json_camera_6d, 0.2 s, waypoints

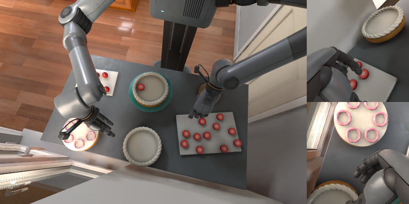R -180 121 620, 62 60 51, -56 -11 82, 46, tips 17 16 123, 26 78 125, 6 78 125, -15 78 121. L 189 37 696, 0 32 95, 41 -86 30, 35, tips 16 -11 123, 27 -81 125, 6 -44 75, -13 -40 67. Base. Camera 1614, 0 -33 -95
{"right": {"position": [-0.180, 0.121, 0.620], "rotation": [-0.545, 0.794, -0.267, -0.562, -0.110, 0.820], "gripper": 0.046, "thumb": [0.017, 0.016, 0.123], "index": [0.026, 0.078, 0.125], "middle": [0.006, 0.078, 0.125], "ring": [-0.015, 0.078, 0.121]}, "left": {"position": [0.189, 0.037, 0.696], "rotation": [-0.913, -0.386, 0.130, 0.408, -0.864, 0.295], "gripper": 0.035, "thumb": [0.016, -0.011, 0.123], "index": [0.027, -0.081, 0.125], "middle": [0.006, -0.044, 0.075], "ring": [-0.013, -0.040, 0.067]}, "base": [0.000, 0.000, 0.000]}

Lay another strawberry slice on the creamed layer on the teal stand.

{"right": {"position": [-0.180, 0.121, 0.620], "rotation": [-0.546, 0.794, -0.268, -0.563, -0.110, 0.819], "gripper": 0.046, "thumb": [0.017, 0.016, 0.124], "index": [0.027, 0.078, 0.125], "middle": [0.006, 0.078, 0.125], "ring": [-0.016, 0.077, 0.121]}, "left": {"position": [0.234, 0.065, 0.707], "rotation": [-0.909, -0.395, 0.135, 0.418, -0.860, 0.293], "gripper": 0.035, "thumb": [0.017, -0.010, 0.123], "index": [0.027, -0.081, 0.125], "middle": [0.006, -0.044, 0.074], "ring": [-0.013, -0.040, 0.067]}, "base": [0.000, 0.000, 0.001]}
